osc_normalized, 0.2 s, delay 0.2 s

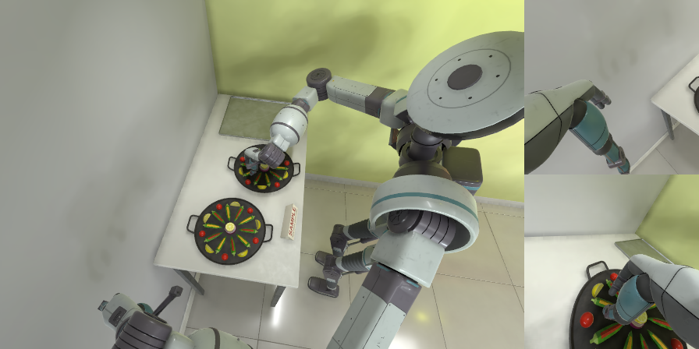R 635 -60 909, 10 8 -99, 72 -70 1, 11, tips 21 35 153, 23 80 155, 9 54 88. L 639 659 1150, 0 0 -100, -100 0 0, 119, tips 21 13 152, 30 -130 154, 6 -130 154. Base. Camera 333 611 1925, 19 -54 -82, -93 -37 3

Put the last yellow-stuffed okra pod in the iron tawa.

[0.045, -0.248, 0.134, 0.000, 0.000, 0.000, 0.82, 0.000, 0.000, 0.000, 0.000, 0.000, 0.000, 0.000, 0.000, 0.008, 0.000, 0.000, 0.000, 0.000, 0.000, 0.000, -1.00, 0.000, 0.000, 0.000, 0.000, 0.000, 0.000, 0.000, 0.000, 0.000, 0.000, 0.000, 0.000]
